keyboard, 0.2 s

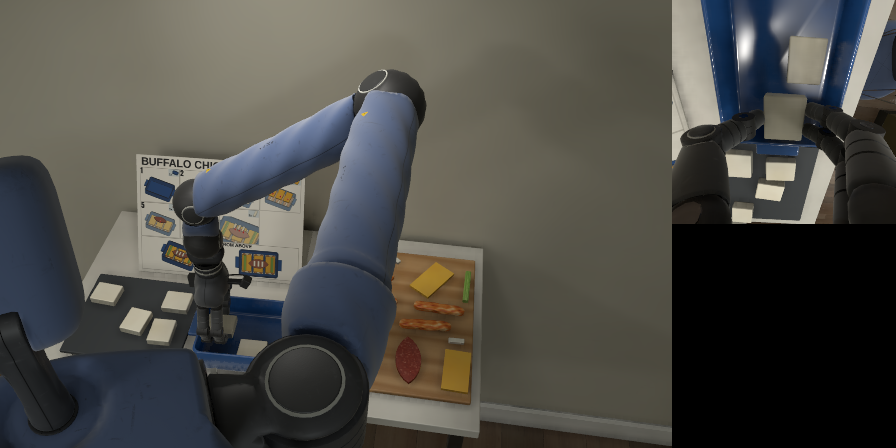R -282 1255 976, 0 100 0, -13 0 -99, 49, tips 0 -36 176, 15 35 178, -15 35 178. Camera 1332, -1 70 72, 100 2 0

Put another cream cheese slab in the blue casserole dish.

> f24 x15
